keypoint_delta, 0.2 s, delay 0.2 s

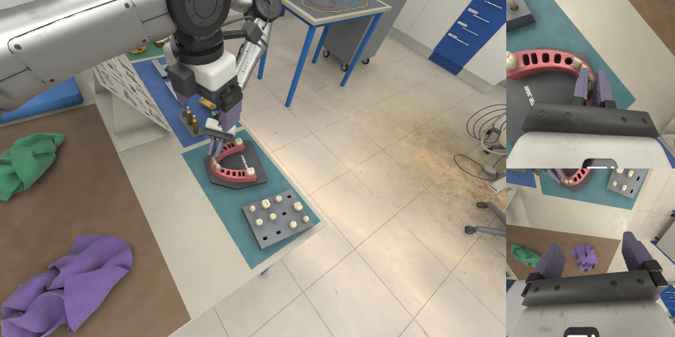R -43 276 318, 9 99 7, 80 -3 -60, 94. L -47 602 471, -18 59 -79, -98 -1 21, 12. Base. Camera 676, 11 82 57, 99 -13 0

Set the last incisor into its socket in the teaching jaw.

L500505500487500503513500497
